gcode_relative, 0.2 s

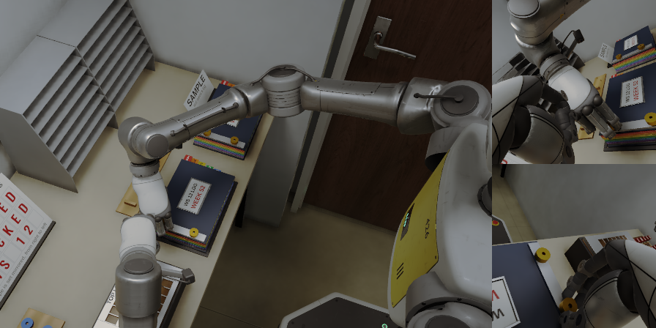R 637 -11 67, 1 -2 -100, -57 82 -2, 12, tips 16 37 134, 26 66 135, 7 64 135, -11 44 64. L 618 90 161, 13 -23 -96, -49 83 -27, 0, tips 25 -69 94, 24 -58 110, 6 -43 69, -11 -41 63. Base. Camera 346 483 1128, 12 -56 -82, -95 -31 8

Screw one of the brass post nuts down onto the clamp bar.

T1 G91 G1 X0.4 Y-0.3 Z-0.9 A0.3 B-0.2 C-24.8 S0.0
T1 M100 (thumb) 0.0 -2.2 1.1
T1 M100 (index) 0.4 1.7 0.9
T1 M100 (middle) -0.1 1.7 1.2
T1 M100 (ring) 0.0 0.2 -1.8
